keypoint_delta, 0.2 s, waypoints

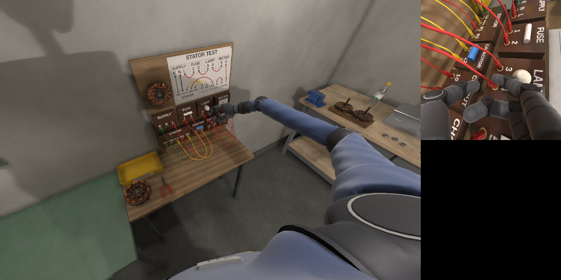R 10 658 904, -83 44 34, -39 -90 20, 5, tips 0 -34 169, 15 12 178, -15 -25 120. Base. Head -20 45. Camera 931, 0 72 70, 100 0 0

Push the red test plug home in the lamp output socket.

R500500500498496502501504500t500501500i500502502m500500500 B500500500
